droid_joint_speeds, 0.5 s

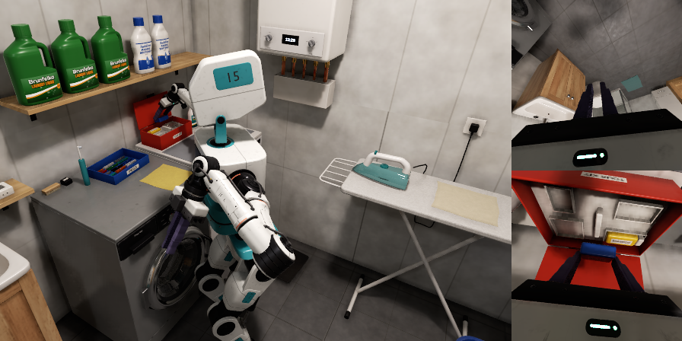R joints 123 108 -83 47 66 -72 -16, 178 -940 147, 39 -49 -78, 79 62 1, 75. L joints 116 83 -67 143 102 -109 74, 325 333 245, 49 13 -86, -26 97 0, 18. Torso joints 327. Base. Camera 383 1097 939, -33 -80 -51, -93 37 3

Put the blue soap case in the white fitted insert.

[0.26, 0.12, 0.11, -0.51, 0.30, 0.44, -0.92, 0.49, 0.00, 0.00, 0.00, 0.00, 0.00, 0.00, 0.00, 0.86, 0.000, 0.000, 0.000, 0.000]
